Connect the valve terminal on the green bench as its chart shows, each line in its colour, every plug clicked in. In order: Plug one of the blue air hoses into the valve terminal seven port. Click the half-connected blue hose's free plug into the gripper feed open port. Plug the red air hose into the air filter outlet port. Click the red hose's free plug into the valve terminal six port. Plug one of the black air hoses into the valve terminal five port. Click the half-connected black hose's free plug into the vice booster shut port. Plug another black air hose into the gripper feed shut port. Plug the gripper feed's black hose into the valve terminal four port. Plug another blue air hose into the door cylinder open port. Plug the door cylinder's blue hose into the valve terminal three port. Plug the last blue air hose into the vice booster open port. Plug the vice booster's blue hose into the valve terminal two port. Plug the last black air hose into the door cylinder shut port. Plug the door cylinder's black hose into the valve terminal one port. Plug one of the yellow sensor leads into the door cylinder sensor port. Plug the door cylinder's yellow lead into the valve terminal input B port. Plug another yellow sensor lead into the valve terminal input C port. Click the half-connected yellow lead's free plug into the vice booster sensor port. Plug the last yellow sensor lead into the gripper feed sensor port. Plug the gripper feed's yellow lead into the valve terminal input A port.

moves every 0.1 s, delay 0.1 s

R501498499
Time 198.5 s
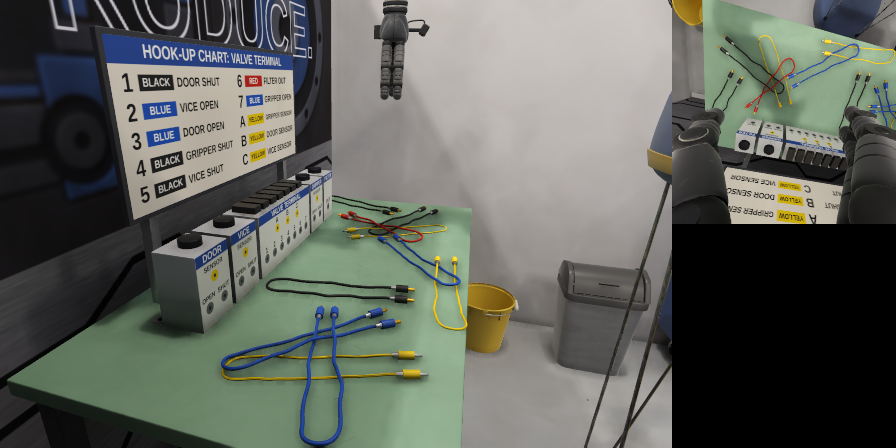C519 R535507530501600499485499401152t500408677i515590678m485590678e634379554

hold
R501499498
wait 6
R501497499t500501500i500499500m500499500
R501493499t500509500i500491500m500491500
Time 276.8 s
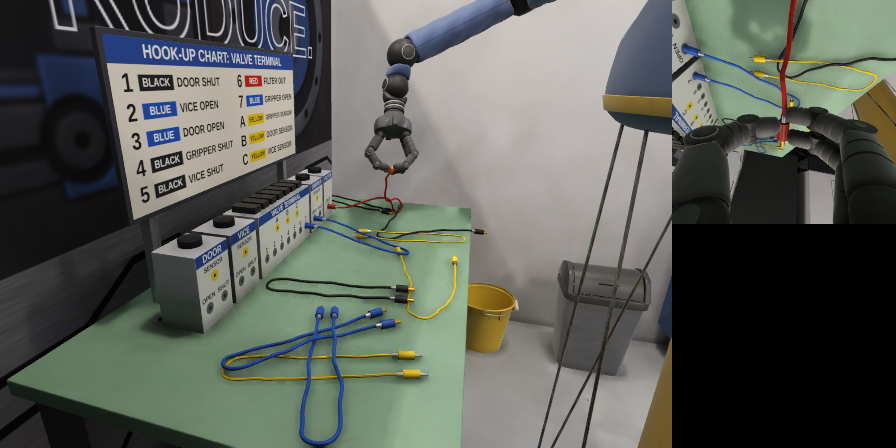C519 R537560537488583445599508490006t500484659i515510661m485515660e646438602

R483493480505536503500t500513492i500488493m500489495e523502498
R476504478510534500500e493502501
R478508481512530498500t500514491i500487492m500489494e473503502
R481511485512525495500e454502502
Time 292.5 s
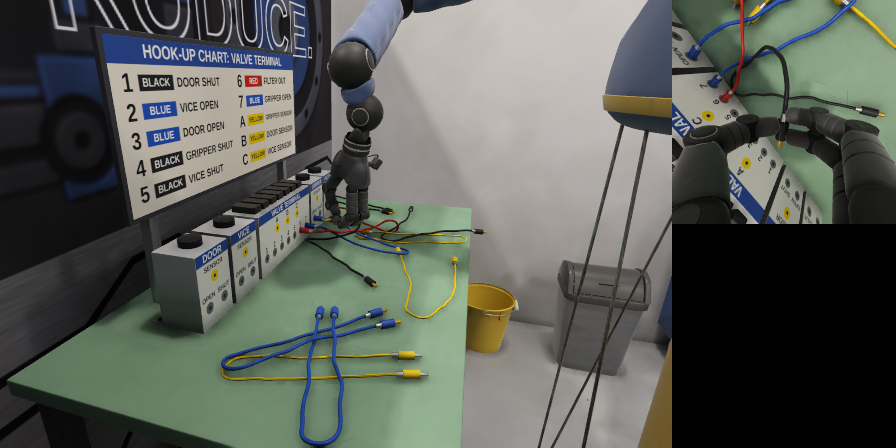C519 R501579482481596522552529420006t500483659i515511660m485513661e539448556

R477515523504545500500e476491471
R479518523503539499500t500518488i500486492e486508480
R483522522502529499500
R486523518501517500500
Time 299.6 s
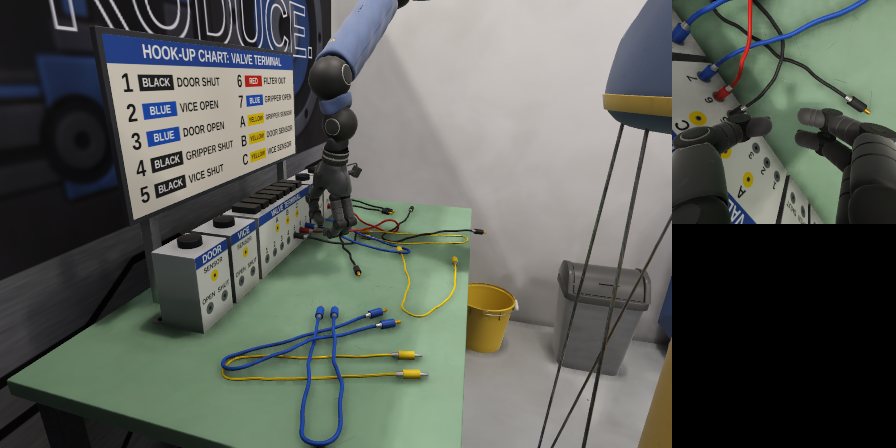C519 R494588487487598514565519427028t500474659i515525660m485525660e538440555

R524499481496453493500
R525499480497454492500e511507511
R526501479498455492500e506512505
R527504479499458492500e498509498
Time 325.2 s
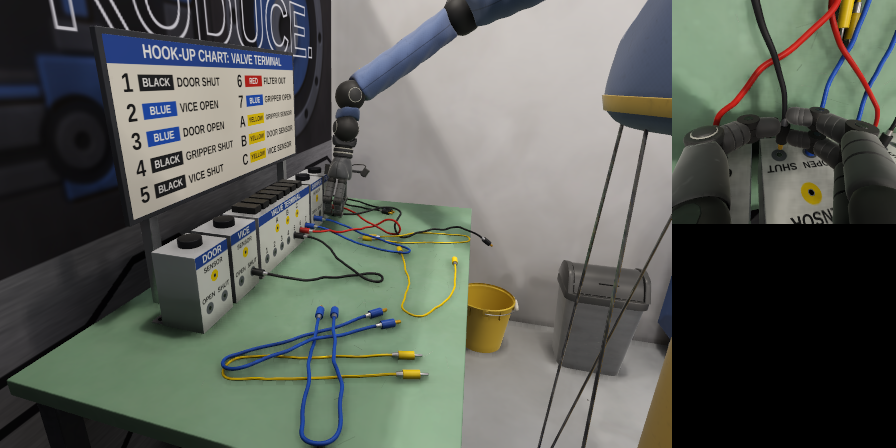C519 R498599548488597478477476406005t500485658i515511660m485514660e595453592

R501498500
hold
hold
hold
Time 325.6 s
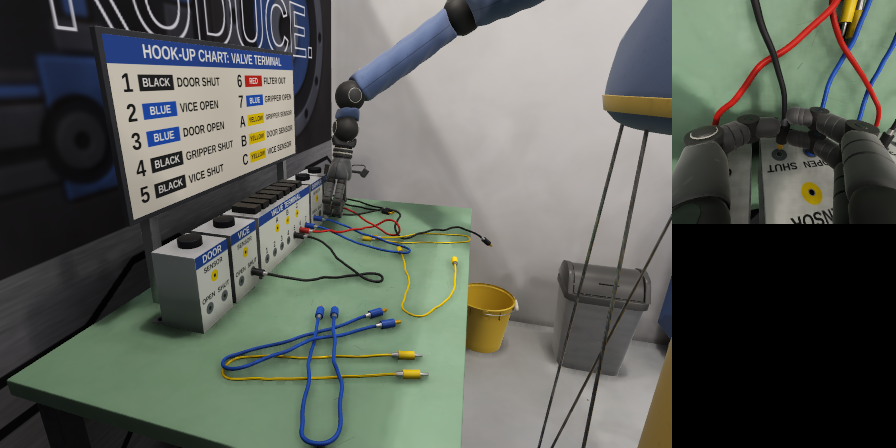C519 R498599548488597478477476406005t500484658i515511660m485514661e595453592

hold
hold
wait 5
R499496500500501501500
R497495500
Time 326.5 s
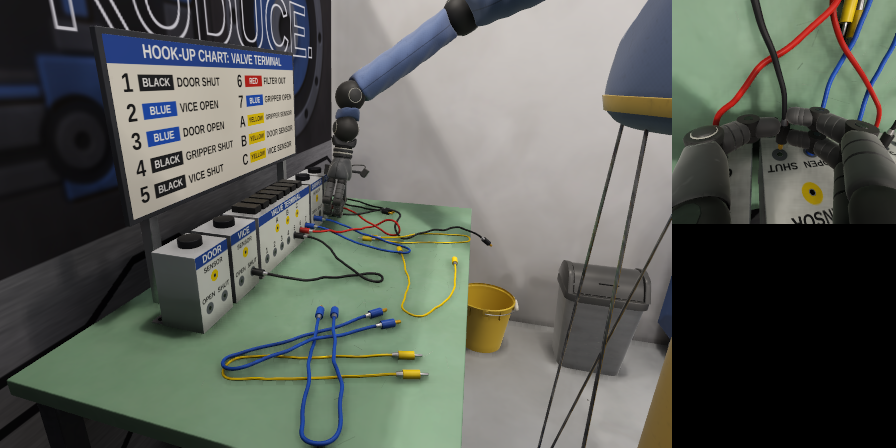C519 R498599548488597478477476406005t500484658i515511660m485514661e595453592

R497496500
R497499499
R497500500
R498500500
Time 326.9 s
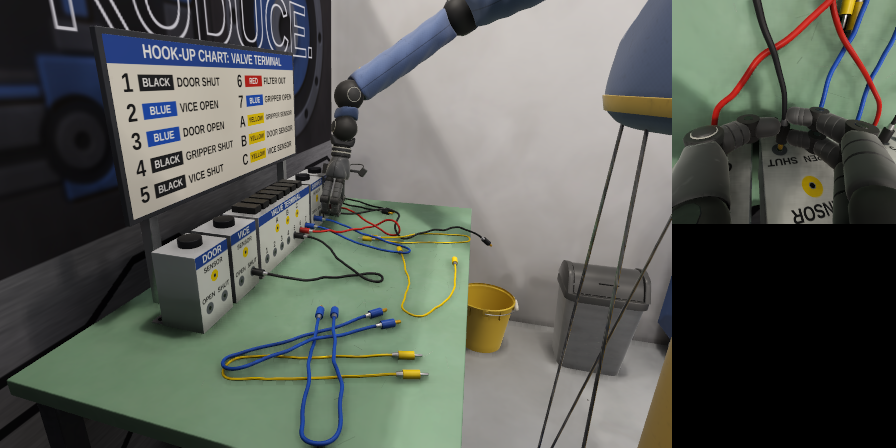C519 R496599548487597478476475406005t500484658i515511660m485514661e595453592

R498499500
R498498499
R497498500
R496498500
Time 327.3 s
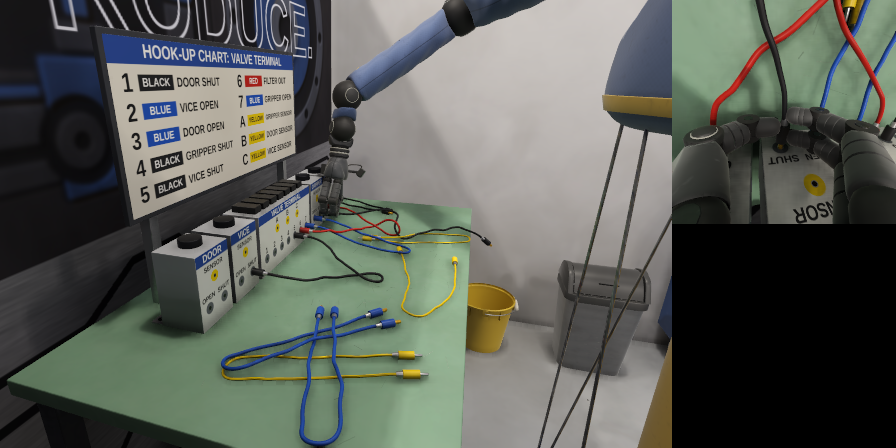C519 R495599549487597478476475406005t500484658i515511660m485514661e594454592

hold
Rt500518489i500484491m500484491
Rt500519488i500483490m500483490
Rt500521486i500481489m500481489
R498498500
R495498501
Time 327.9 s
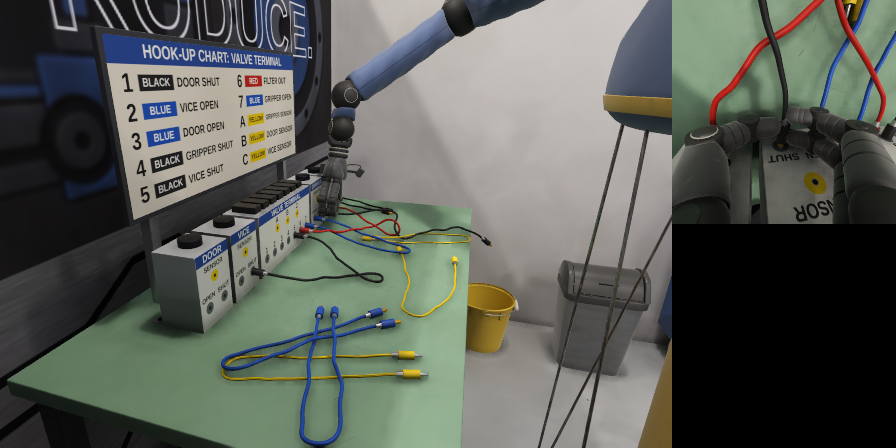C519 R494599549487597478476475406005t500485658i515511660m485514661e593454592

R493498501
R492498502e490500496
R491498502
R490497502
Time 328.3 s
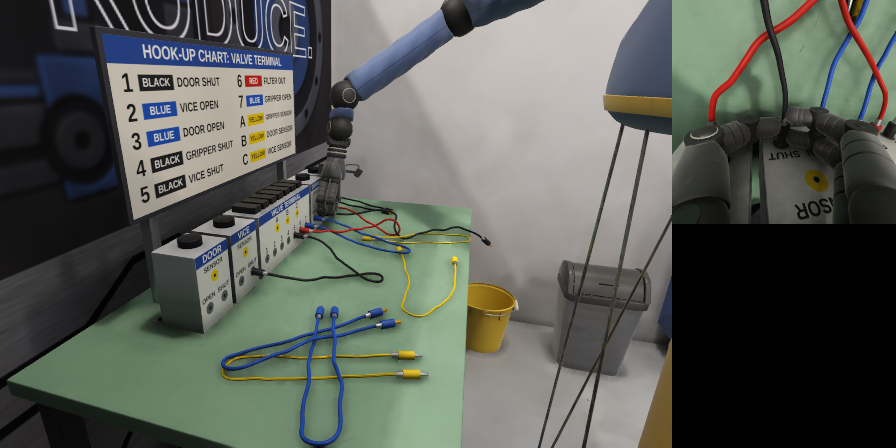C519 R493599549487597478476476406005t500485658i515511660m485514660e592454591

R491498502
hold
R494497501
R497497500
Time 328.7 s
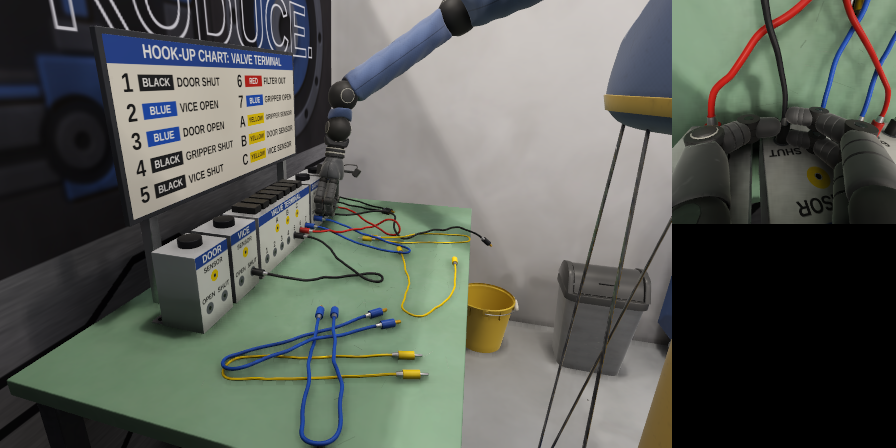C519 R492599550487597478476476406005t500485658i515511661m485514660e591454591

R501497499
R501497499
R501497499
hold
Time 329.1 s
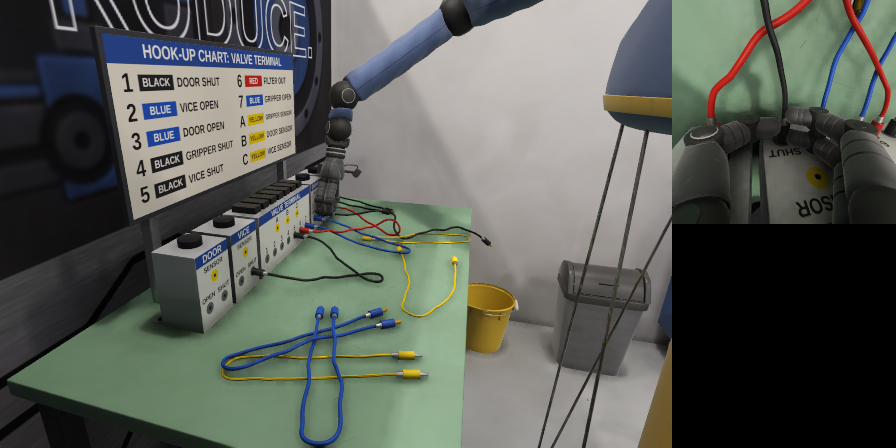C519 R492599550487597478476476406005t500485658i515511660m485514660e591454591

hold
Rt500519488i500484490m500483490
Rt500508494i500496495m500494495
Rt500495499i500509499m500506499
Rt500490501i500513500m500510500
Rt500489501i500513500m500511500
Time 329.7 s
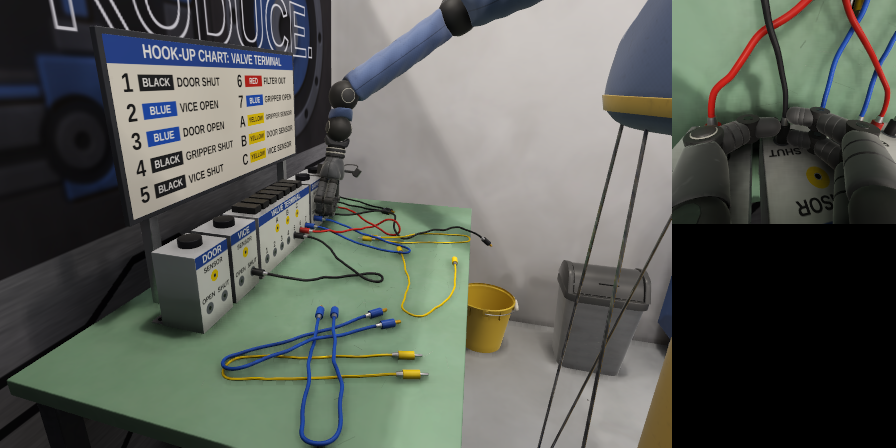C519 R492599550487597478476476406006t500484658i515512660m485514660e591453591

Ri500508500m500508500
Rt500497500i500503500m500503500
Rt500501500
Rt500501500i500499500m500499500
